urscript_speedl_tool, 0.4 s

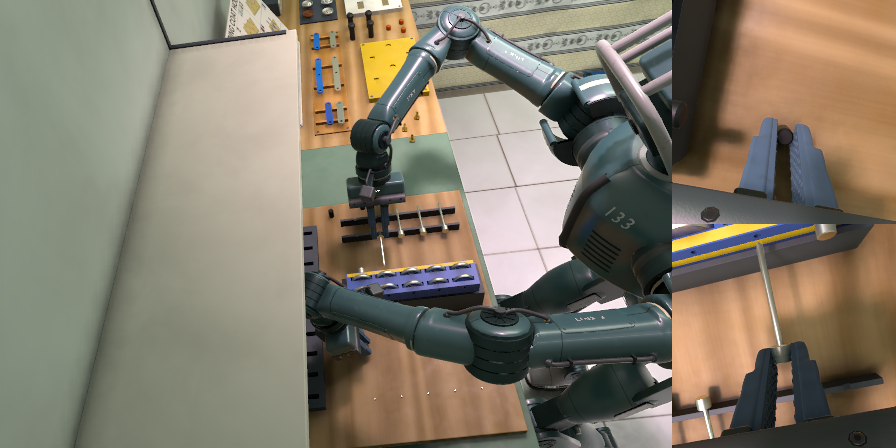R -6 875 695, 2 94 -34, -100 0 -6, 13. L -50 933 469, 35 94 2, 6 0 -100, 12. Base. Camera 969, -8 77 63, 99 11 0

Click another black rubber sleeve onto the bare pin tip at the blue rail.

speedl(in_tool([0.000, 0.000, 0.000, 0.00, 0.00, 0.00]), a=5) # right
rq_move(255) # right
speedl(in_tool([0.009, -0.002, -0.020, -0.01, -0.02, 0.02]), a=5) # left
rq_move(237) # left
set_base([0.000, 0.000, 0.000])
